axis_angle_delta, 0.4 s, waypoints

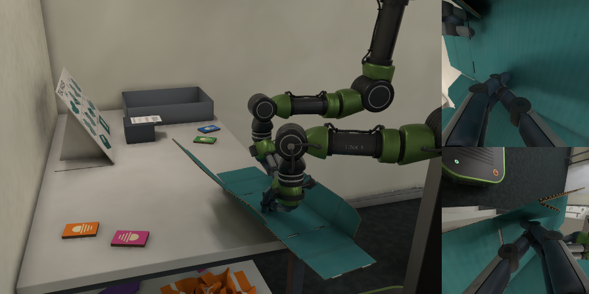R 431 -167 821, -10 69 -72, -10 71 69, 0, tips 0 27 139, 12 16 152, -12 21 154. L 501 -40 812, 8 -54 -84, -11 83 -55, 0, tips 0 -28 140, 12 -18 153, -12 -18 153. Base. Camera 890 810 1375, -26 -89 -38, -96 28 0

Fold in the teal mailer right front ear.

right position: 1.6 -6.0 1.5; rotation: -0.61 -0.20 0.77 1.1; thumb: 0.0 0.6 -0.4; index: 0.0 -0.1 0.0; middle: 0.0 -0.5 0.1
left position: -0.2 0.1 -1.1; rotation: 0.99 0.01 0.14 1.5; thumb: 0.0 -0.5 -0.4; index: 0.0 2.3 -0.8; middle: 0.0 0.3 0.0
base: 0.0 0.0 0.0
